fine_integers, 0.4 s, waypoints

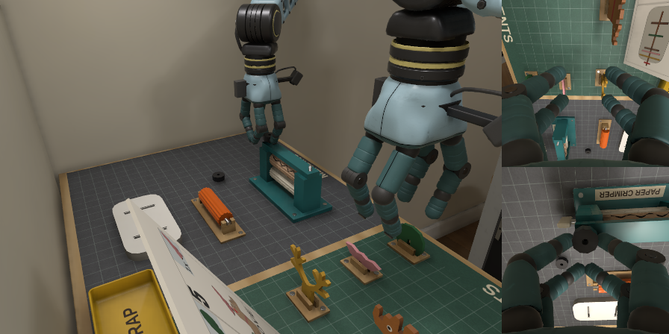R 421 -196 110, 0 0 -100, -29 96 0, 21, tips 19 -19 130, 19 19 131, -19 6 127, -19 -8 127. L 344 213 194, -1 0 -100, 94 33 -1, 40, tips 19 28 131, 19 -28 131, -19 -28 131, -19 28 131. Base. Camera 534 510 411, -11 -88 -46, -99 14 -3
42123,-19642,10951,-4612,31056,59,2123,1885,-1861,13048,1857,1882,13079,-1857,639,12725,-1857,-769,12749,34425,21348,19425,-18103,-25615,41,4007,1857,2837,13103,1857,-2790,13088,-1857,-2788,13088,-1857,2791,13087,0,0,0

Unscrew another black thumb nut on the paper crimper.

40542,-18331,10940,-20690,23664,59,634,1885,-960,12849,1857,385,12581,-1857,338,12613,-1857,-466,12639,34422,21359,19441,-18105,-25621,44,4009,1857,2843,13059,1857,-2755,13072,-1857,-2754,13072,-1857,2757,13071,-13,-17,0
